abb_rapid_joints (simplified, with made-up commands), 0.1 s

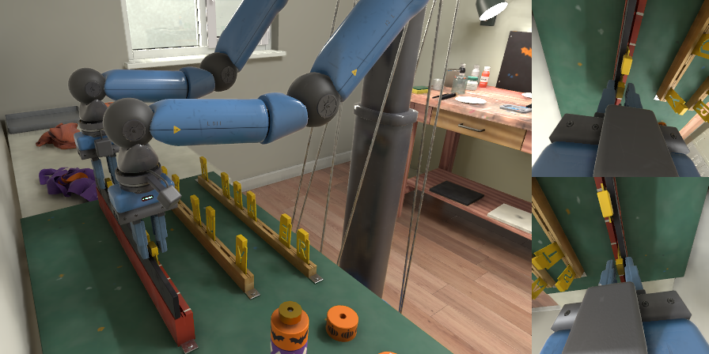R joints -4 33 64 0 -98 -86, 623 -180 121, -2 0 -100, 100 -1 -2, 20. L joints -8 35 61 0 -98 -82, 625 135 122, -3 0 -100, -100 0 3, 22. Torso joints 812. Base. Camera 773 703 515, -51 -75 -42, -83 56 1
T_ROB_R: MoveAbsJ [-3.8,33.2,64.0,-0.1,-98.3,-85.8], v10, fine, tool0;
T_ROB_R: g_MoveTo 20.2;
T_ROB_L: MoveAbsJ [-8.3,34.8,61.2,0.2,-97.5,-81.7], v10, fine, tool0;
T_ROB_L: g_MoveTo 21.6;
Set_torso [811.6];
Set_base [0.0,0.0,0.0];

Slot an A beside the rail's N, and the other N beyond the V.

T_ROB_R: MoveAbsJ [-3.8,33.1,64.0,-0.1,-98.2,-85.8], v10, fine, tool0;
T_ROB_R: g_MoveTo 28.6;
T_ROB_L: MoveAbsJ [-8.3,34.6,61.6,0.2,-97.5,-81.7], v20, fine, tool0;
T_ROB_L: g_MoveTo 28.6;
